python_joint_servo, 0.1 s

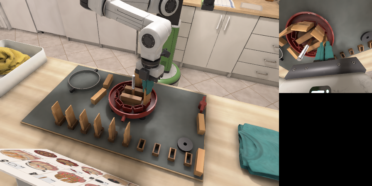R joints 52 100 -93 127 96 -82 96, 774 22 140, 1 0 -100, 36 93 0, 7. Torso joints 383. Base. Camera 1292 97 614, -71 -15 -69, -24 97 5
arm.servo_j([0.906, 1.740, -1.615, 2.218, 1.669, -1.430, 1.673])
arm.gripper.move(0.007)
torso.move(0.383)
base.move(0.000, 0.000, 0.000)

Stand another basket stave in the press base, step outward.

arm.servo_j([0.908, 1.738, -1.618, 2.218, 1.665, -1.429, 1.672])
arm.gripper.move(0.024)
